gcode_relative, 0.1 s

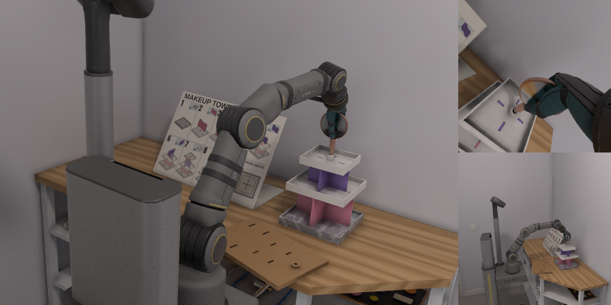R 612 -44 275, 5 0 -100, 100 3 5, 3, tips 12 29 104, 18 44 105, 3 45 105. Base. Camera -726 -580 736, 78 51 -36, 57 -82 6

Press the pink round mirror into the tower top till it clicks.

G91 G1 X-0.4 Y0.3 Z1.8 A0.0 B0.0 C0.0 S0.0
